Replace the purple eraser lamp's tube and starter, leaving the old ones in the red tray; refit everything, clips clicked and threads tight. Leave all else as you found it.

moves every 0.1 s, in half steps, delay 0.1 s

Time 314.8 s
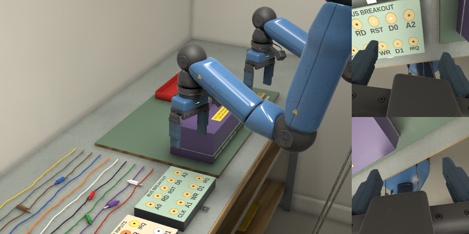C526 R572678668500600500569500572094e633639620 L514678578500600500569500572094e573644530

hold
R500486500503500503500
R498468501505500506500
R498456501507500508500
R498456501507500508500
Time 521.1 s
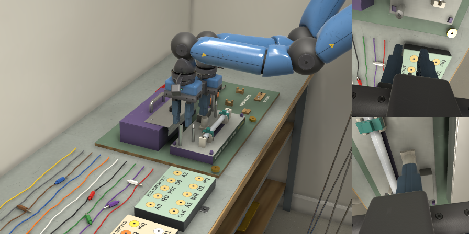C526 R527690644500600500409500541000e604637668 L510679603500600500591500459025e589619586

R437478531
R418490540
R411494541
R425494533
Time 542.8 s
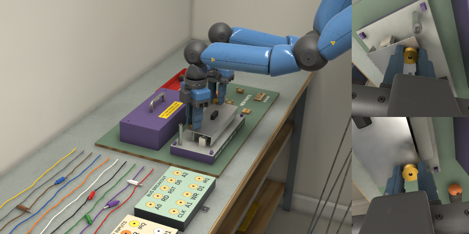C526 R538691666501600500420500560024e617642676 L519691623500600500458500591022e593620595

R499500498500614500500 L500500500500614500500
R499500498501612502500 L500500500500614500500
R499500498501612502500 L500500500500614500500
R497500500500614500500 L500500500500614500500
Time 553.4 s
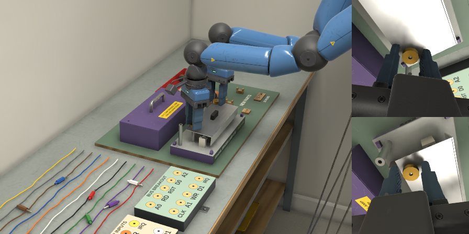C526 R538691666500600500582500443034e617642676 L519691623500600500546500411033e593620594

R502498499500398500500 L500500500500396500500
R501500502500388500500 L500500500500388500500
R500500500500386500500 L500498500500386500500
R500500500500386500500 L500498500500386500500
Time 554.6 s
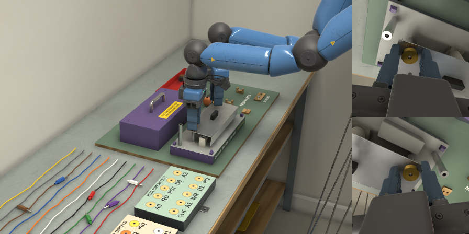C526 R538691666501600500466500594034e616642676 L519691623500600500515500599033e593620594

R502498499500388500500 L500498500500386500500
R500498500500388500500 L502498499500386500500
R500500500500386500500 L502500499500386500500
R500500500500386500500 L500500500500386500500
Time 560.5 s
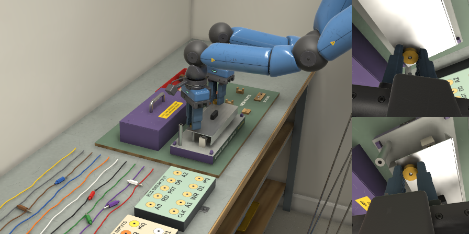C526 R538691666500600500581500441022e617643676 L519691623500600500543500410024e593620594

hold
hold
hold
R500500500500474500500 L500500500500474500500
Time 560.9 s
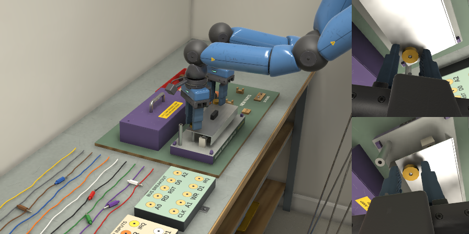C526 R538691666500600500581500441033e617642676 L519691623500600500543500410033e593620594

R502498499500428500500 L500500500500428500500
R502498499500398500500 L503500500500396500500
R500500500500388500500 L503498500500388500500
R500500500500386500500 L500498500500388500500
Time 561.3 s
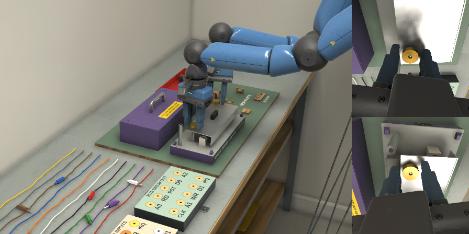C526 R538691666500600500600500494033e617642676 L519691623500600500586500449033e593620594

R500498500500386500500 L500500500500386500500
R500498500500386500500 L500500500500386500500
R500500500500386500500 L500500500500386500500
R500500500500386500500 L500498500500386500500
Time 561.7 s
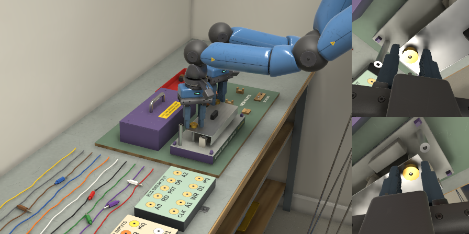C526 R538691666500600500568500573033e617642676 L519691623500600500595500532033e593620594

R502498499500388500500 L500498500500388500500
R503498500500388500500 L500498500500388500500
R501500502500386500500 L502500499500386500500
R500500500500386500500 L502500499500386500500
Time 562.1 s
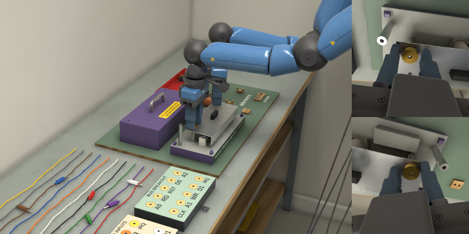C526 R538691666500600500488500599033e617642676 L519691623500600500536500593033e593620594

R500500500500386500500 L500500500500386500500
R500498500500386500500 L500498500500386500500
R500498500501388502500 L501498502500388500500
R500500500501388502500 L501498502500388500500
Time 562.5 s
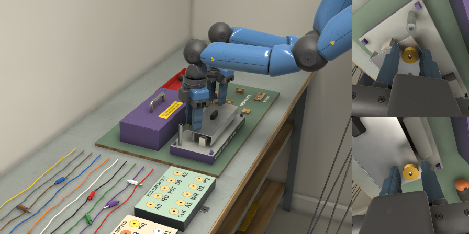C526 R538691666500600500416500554033e617642676 L519691623500600500452500587033e593620594

R502500499500386500500 L500500500500386500500
R500498500500386500500 L500500500500386500500
R500498500500386500500 L500498500500386500500
R500500500500386500500 L500498500500386500500
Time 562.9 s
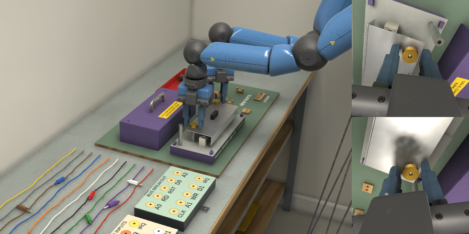C526 R538691666500600500404500471033e617642676 L519691623500600500402500519033e592620595

R500500500500386500500 L500500500500386500500
R500500500500386500500 L500500500498386501500
R502500499500388500500 L500498500498388501500
R503500500500414500500 L502498499500414500500
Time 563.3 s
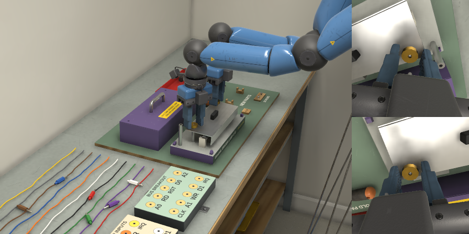C526 R538691666500600500461500408033e617642676 L519691623500600500422500437033e592620595

R501498502500458500500 L502500499500458500500
hold
hold
hold
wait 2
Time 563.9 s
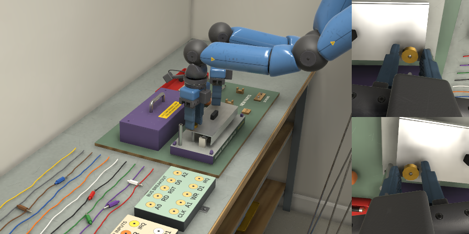C526 R538691666500600500489500401033e617642676 L519691623500600500444500417033e593620594

hold
L501500502
hold
hold
hold
R500500500500500500467 L500500500500500500467
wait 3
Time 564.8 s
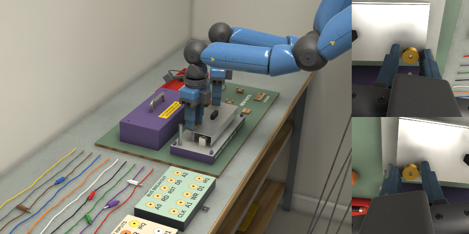C526 R538691666500600500489500401029e617642676 L519691623500600500443500418033e593620595

hold
hold
R502500499500526500500 L500498500500526500500
R502500499500572500500 L500498500500572500500
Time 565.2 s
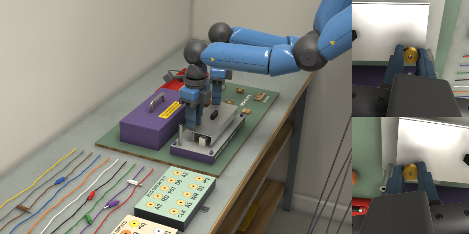C526 R538691666500600500489500401024e617642676 L519691623500600500444500417022e593620595

R502500499500600500500 L500498500502602499500
R502500499500610500500 L500498500502610499500
R502500499500612500500 L500498500502610499500
R502500499500610500500 L500498500502610499500
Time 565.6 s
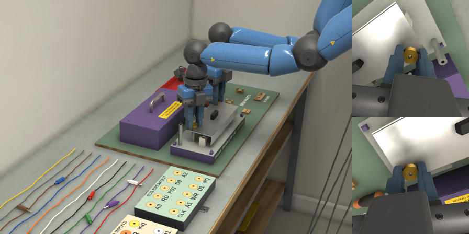C526 R538691666500600500429500430024e617642676 L519691623500600500404500472022e593620595

R502500499500610500500 L500498500502612499500
R502500499500612500500 L500498500502612499500
R500500500500612500500 L500498500502612499500
R500500500500612500500 L500500500502612499500
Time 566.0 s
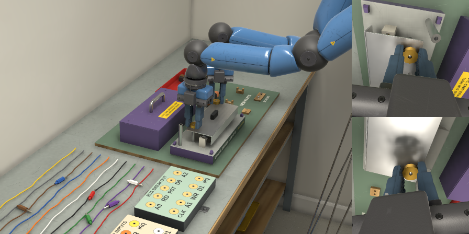C526 R538691666500600500400500507024e617642676 L519691623500600500415500553022e593620594

R500500500500612500500 L500500500500610500500
R500500500500612500500 L500500500500612500500
R500500500500612500500 L500500500500612500500
R500500500500612500500 L500500500500612500500
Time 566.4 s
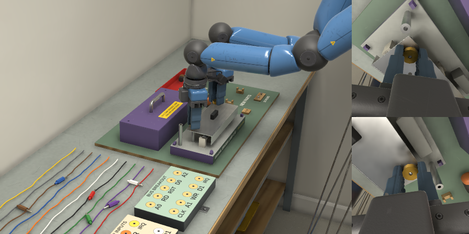C526 R538691666500600500440500580024e617642676 L519691623500600500485500599022e593620594

R500500500500610500500 L500500500500612500500
R500500500500610500500 L500500500500610500500
R500500500500612500500 L500500500500612500500
R500500500500612500500 L500500500500612500500
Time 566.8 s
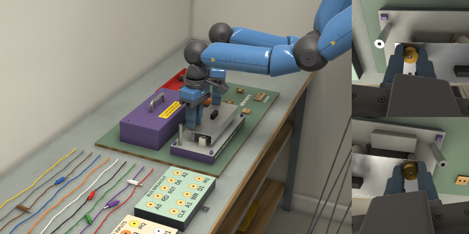C526 R538691666500600500521500598024e617642676 L519691623500600500565500576022e593620594

R500500500500602500500 L500498500500602500500
R500500500500588500500 L500498500500588500500
R500500500500574500500 L500498500500574500500
R500500500500562500500 L500498500500562500500
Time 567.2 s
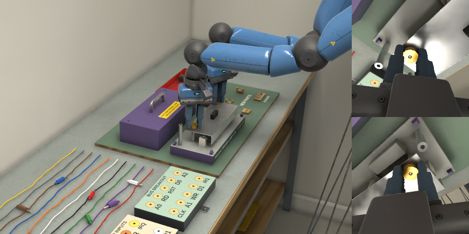C526 R538691666500600500584500555024e617643676 L519691623500600500600500509022e593620594

R500500500500558500500 L500498500500558500500
R500500500500556500500 L500498500500556500500
R500500500500556500500 L500498500500556500500
R500500500500558500500 L500498500500558500500
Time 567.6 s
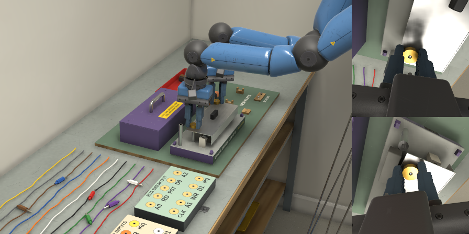C526 R538691666500600500599500513024e617642676 L519691623500600500594500465022e593620594

R500500500500546500500 L501498502500546500500
R500500500500522500500 L501498502500522500500
hold
hold
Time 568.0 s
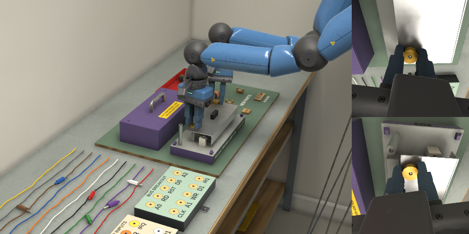C526 R538691666500600500599500483024e617642676 L519691623500600500579500439022e593620594

hold
R500500500500502500512 L500498500500504500514
hold
hold
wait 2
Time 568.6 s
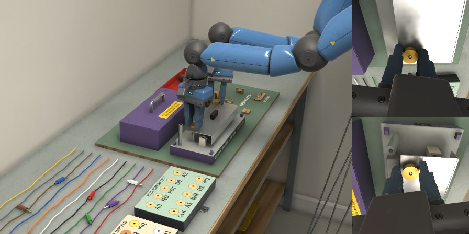C526 R538691666500600500599500483035e617642676 L519691623500600500579500438032e593620594

hold
R502496499 L502498499
R502478499 L503484500
R500460500500496500500 L502466499
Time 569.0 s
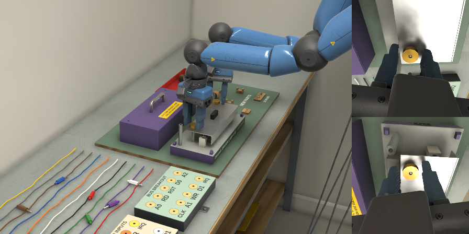C526 R538690666500600500598500482036e617642676 L519690623500600500578500438036e593620594

R492454499497470503500 L499454493500496500500
R480460499494440505500 L496450483500492500500
R460474497492416507500 L489458460499488498500
R442488498491402508500 L482470436499486498500
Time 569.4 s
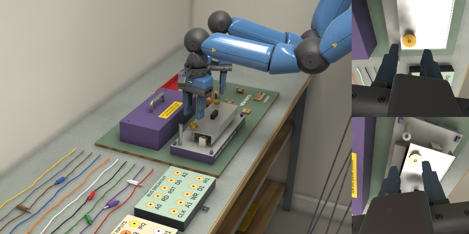C526 R535681665498600497599503514036e615642676 L518680620499600500581500441036e594621593

R434496497492398512500 L475474423502484499500
R432498495493396514500 L474472416502482499500
R434496497496396517500 L476470418500484500500
R435494498496396520500 L480474425500484500500
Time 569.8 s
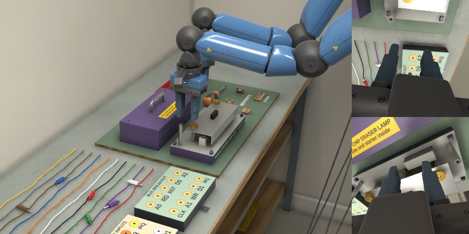C526 R520680665495599488559513580036e603637677 L513674602500600501587500452036e591621586

R435494498496396522500 L485480444498488501500
R432494498495398525500 L491486463498492501500
R434494497498398528500 L494492481
R435496498499398530500
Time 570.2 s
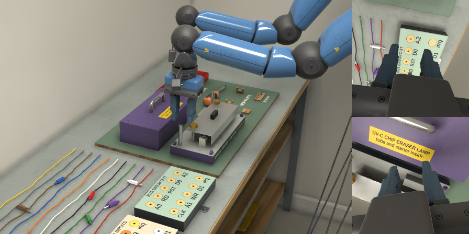C526 R505679664491597479482519596036e592631678 L510670591500600500591501459036e589620581

R435498498501400531500
R441498499502404533500
R463506498502422527500
R482514497501444520500
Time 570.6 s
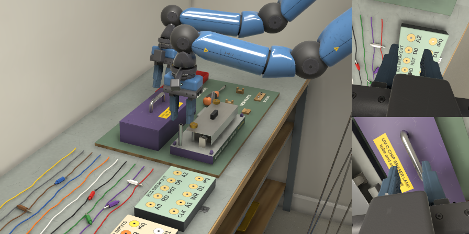C526 R492679664487595471419507558036e580622680 L509670591500600500591500459036e589620580

R494512500501470513500
hold
hold
hold
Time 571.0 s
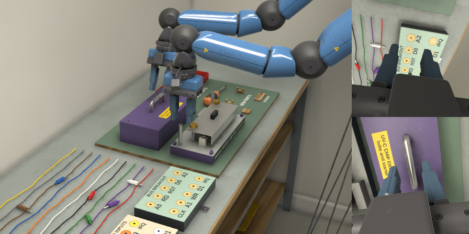C526 R490681664486594469409500541036e579620680 L509670591500600500591500459036e589620580

R499510496
R498522491500498500500
R496528490
R494530490
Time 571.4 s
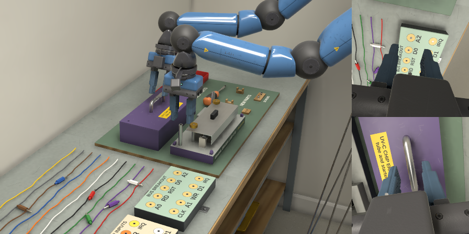C526 R490685662486594469409500541036e578620680 L509670591500600500591500459036e589620580

R496528490
R498522491
R499512496
hold
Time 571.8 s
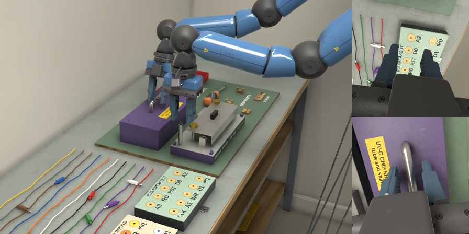C526 R489690660486594469409500541036e575617679 L509670591500600500591500459036e589620580

hold
hold
R500500500500500500464
hold
hold
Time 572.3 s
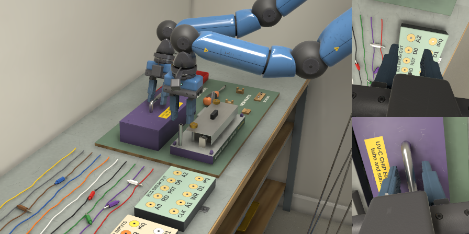C526 R489691660486594469409500541036e575617679 L509670591500600500591500459036e589620580

hold
hold
hold
R500486500
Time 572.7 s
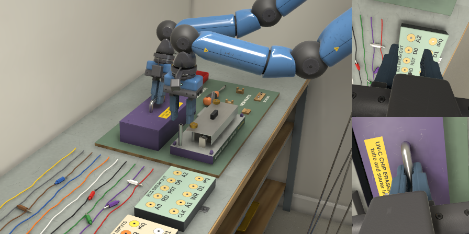C526 R489691660486594469409500541012e575617679 L509670591500600500591500459036e589620580

R500466500
R502440499
R507414496
R521400490
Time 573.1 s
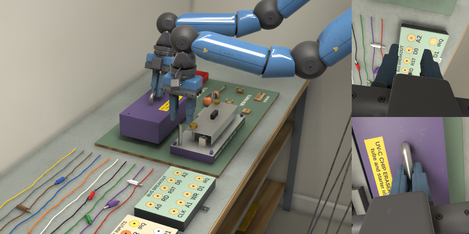C526 R489682660486594469409500541011e577619679 L509670591500600500591500459036e589620580

R538402483500500500500
R556416475
R569432466
R582456460
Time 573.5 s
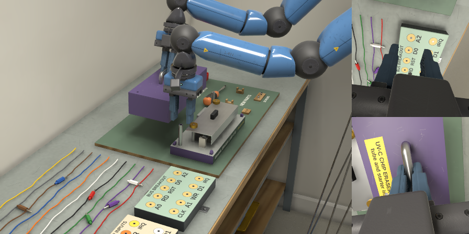C526 R499662656486594469409500541011e583625677 L509670591500600500591500459036e589620580

R591482458
R595500457
R595508457
R582510463
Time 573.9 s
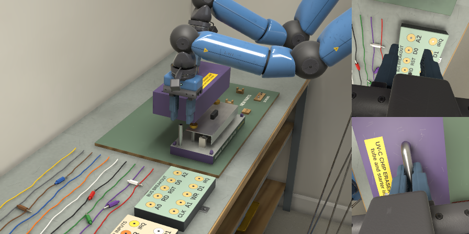C526 R518660647486594469409500541011e598634674 L509670591500600500591500459036e589620580

R561506473
R537502484
R515500492
hold
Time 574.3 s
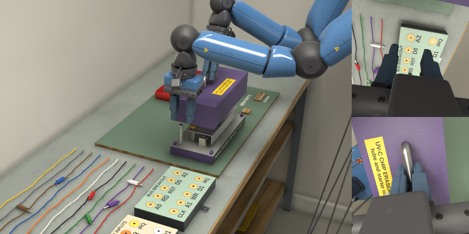C526 R530661642486594469409500541011e609640673 L510670591500600500591500459036e589620580

R500498500
hold
R503506500
R503522500
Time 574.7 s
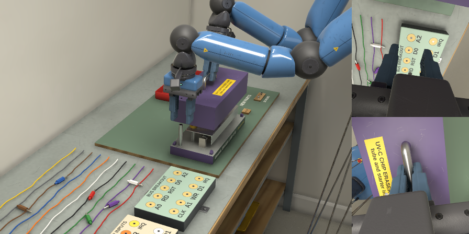C526 R529662642486594469409500541011e609640673 L509670591500600500591500459036e589620580

R502538499
R500550500500502500500
R501554502
R503552500
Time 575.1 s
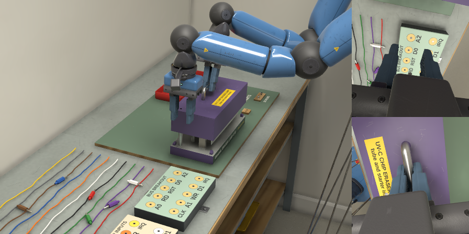C526 R530672642486594469409500541011e612641674 L509670591500600500591500459036e589620580

R503540500
R503528500
R501518502
R500512500
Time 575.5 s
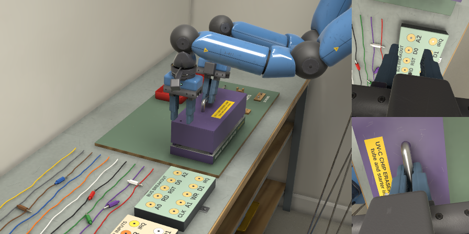C526 R530681642486594469409500541011e615642674 L509670591500600500591500459036e589620580

R500508500
hold
hold
hold
R502500499500500500513
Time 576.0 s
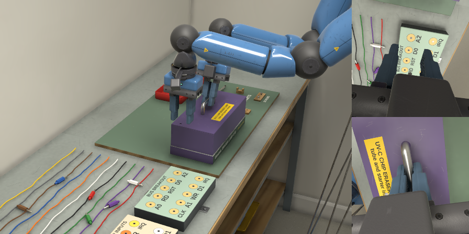C526 R530682642486594469409500541011e615642674 L509670591500600500591500459036e589620580

hold
hold
hold
hold
hold
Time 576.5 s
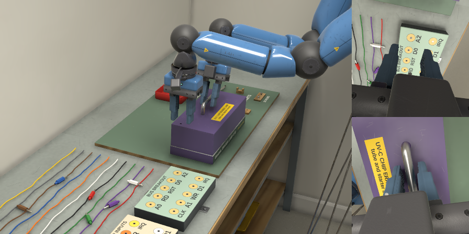C526 R530682642486594469409500541024e615642674 L509670591500600500591500459036e589620580

R502488506
R505468512
R511454522502500499500
R519448534504500499500
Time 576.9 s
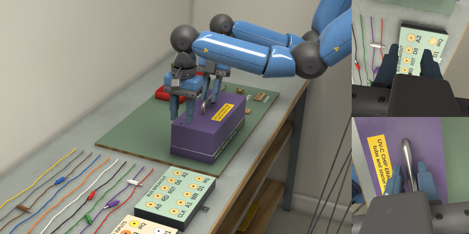C526 R530678643486594469409500541024e615642675 L509670591500600500591500459036e589620580

R529466549506500498500
R542500567509500495500
R551526580509500495500
R557536586509500495500
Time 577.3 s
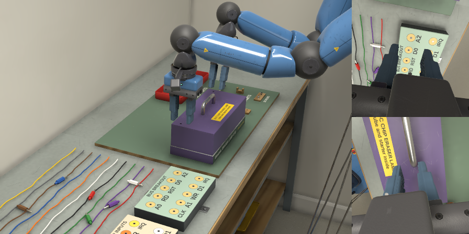C526 R538674656488596474409500541024e619643677 L509670591500600500591500459036e589620580

R557538586510500496500
R557536586510500496500
R557536586509500495500
R555538585509500495500
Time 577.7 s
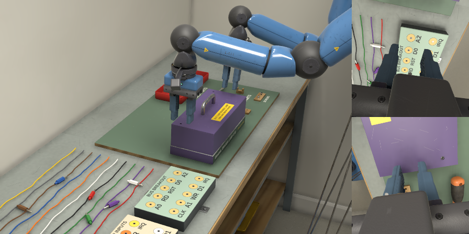C526 R551682675491598480409500541024e632645680 L509670591500600500591500459036e589620580

R554538586510500496500
R555538587512500495500
R557538586512500495500
R557536586510500496500
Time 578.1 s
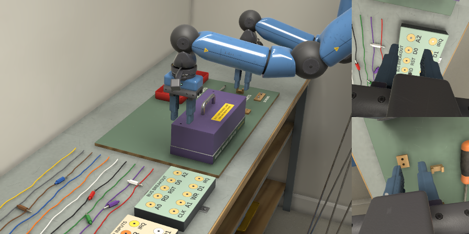C526 R563691694494599487409500541024e641646679 L509670591500600500591500459036e589620580

R555536587510500496500
R555536587512500495500
R555536587512500495500
R554538586510500496500
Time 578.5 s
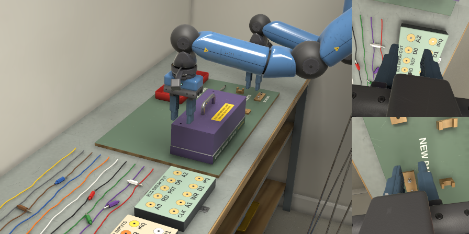C526 R576699714497600494409500541024e646646677 L509670591500600500591500459036e589620580

R546532574509500495500
R536522556507500496500
R522514534
R509506513
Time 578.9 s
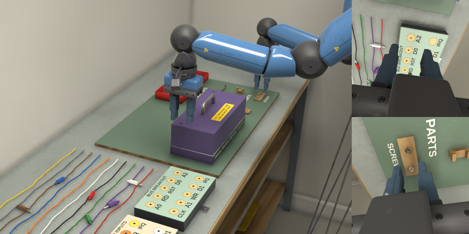C526 R585705728500600499409500541024e646646676 L509670591500600500591500459036e589620580

hold
hold
hold
hold
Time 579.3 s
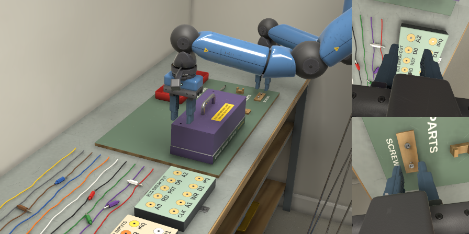C526 R586705729500600499409500541024e646646676 L509670591500600500591500459036e589620580

R498512501502500499494
R498522501
R498522501
R498518501
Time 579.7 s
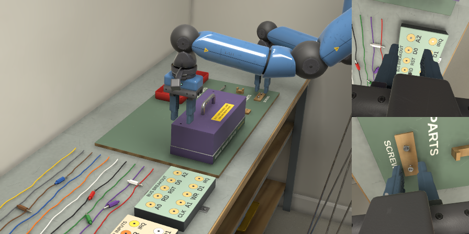C526 R585708729501600500409500541024e645646676 L509670591500600500591500459036e589620580

R500510500
hold
R500500500
hold
hold
